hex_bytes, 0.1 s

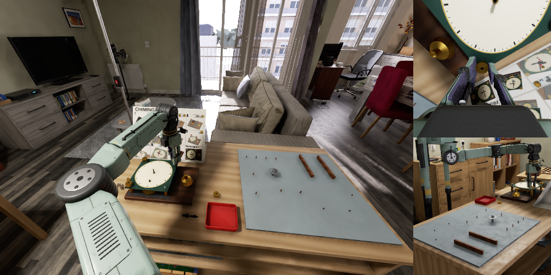R -159 507 570, 1 100 -1, -76 1 65, 24. Base. Camera 605, 0 56 83, 100 0 0

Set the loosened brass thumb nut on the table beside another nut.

8027ED796801802874E0D800800800
